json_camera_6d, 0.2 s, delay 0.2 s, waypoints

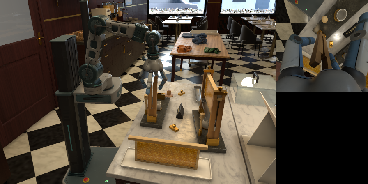R 81 -33 1202, 1 91 41, 97 10 -24, 64, tips 0 -42 157, 123 0 139, 0 41 157, -124 0 138. Base. Camera 712, -1 -91 -41
{"arm": {"position": [0.081, -0.033, 1.202], "rotation": [0.261, -0.401, 0.878, 0.965, 0.095, -0.243], "gripper": 0.064, "thumb": [0.000, -0.042, 0.157], "index": [0.123, 0.000, 0.139], "middle": [0.000, 0.041, 0.157], "ring": [-0.124, 0.000, 0.138]}, "base": [0.000, 0.000, 0.000]}

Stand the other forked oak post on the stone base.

{"arm": {"position": [0.085, -0.104, 1.165], "rotation": [0.261, -0.393, 0.882, 0.965, 0.098, -0.242], "gripper": 0.064, "thumb": [0.000, -0.041, 0.158], "index": [0.124, 0.000, 0.138], "middle": [0.000, 0.041, 0.158], "ring": [-0.123, 0.000, 0.139]}, "base": [-0.001, 0.000, 0.001]}
